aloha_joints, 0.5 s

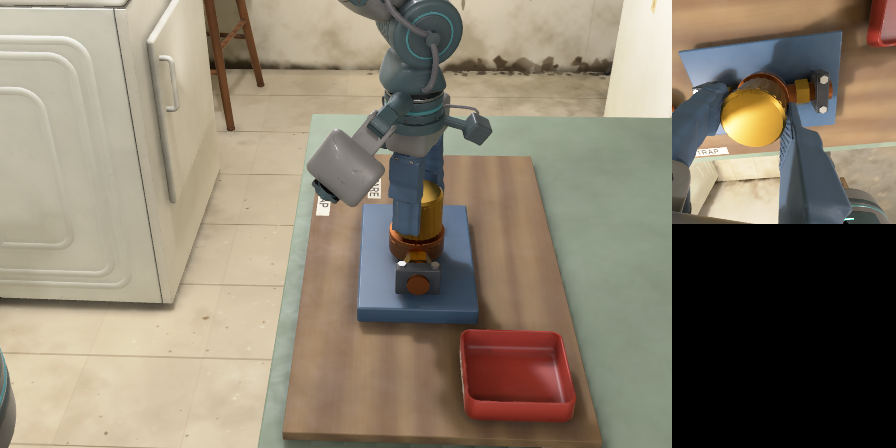R joints -21 48 84 0 48 -140, 623 227 99, -1 0 -100, -34 -94 0, 61. Torso joints 302. Base. Camera 643 -634 691, -10 82 -57, 99 11 -2
[-0.363, 0.834, 1.470, 0.008, 0.842, -2.439, 0.67, 0.302, 0.000, 0.000, 0.000]

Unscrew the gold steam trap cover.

[-0.361, 0.834, 1.468, 0.005, 0.844, -2.443, 0.84, 0.302, 0.000, 0.000, 0.000]
